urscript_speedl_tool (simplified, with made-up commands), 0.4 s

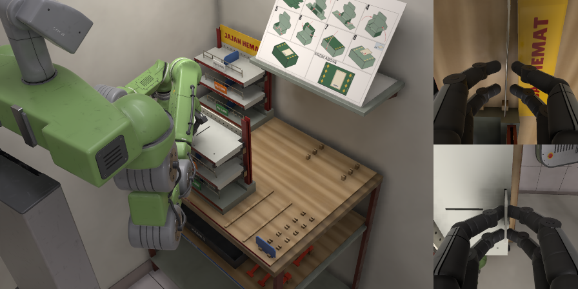R -158 932 1179, -11 98 18, -71 5 -70, 0, tips 19 -5 146, 18 7 146, -18 5 146, -18 -7 145. L -255 1132 1467, -1 100 -1, 74 1 68, 13, tips 18 14 146, 18 -14 146, -18 -14 146, -18 14 146. Base. Camera 2062, -4 64 77, 100 6 0

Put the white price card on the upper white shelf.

right: speedl(in_tool([0.002, -0.004, 0.011, 0.00, 0.00, 0.00]), a=5)
right: rq_move(255)
right: set_thumb([0.000, 0.000, 0.000])
right: set_index([0.000, 0.000, 0.000])
right: set_middle([0.000, 0.000, 0.000])
right: set_ring([0.000, 0.000, 0.000])
left: speedl(in_tool([0.000, 0.000, 0.000, 0.00, 0.00, 0.00]), a=5)
left: rq_move(229)
left: set_thumb([0.000, 0.000, 0.000])
left: set_index([0.000, 0.000, 0.000])
left: set_middle([0.000, 0.000, 0.000])
left: set_ring([0.000, 0.000, 0.000])
set_base([0.000, 0.000, 0.000])
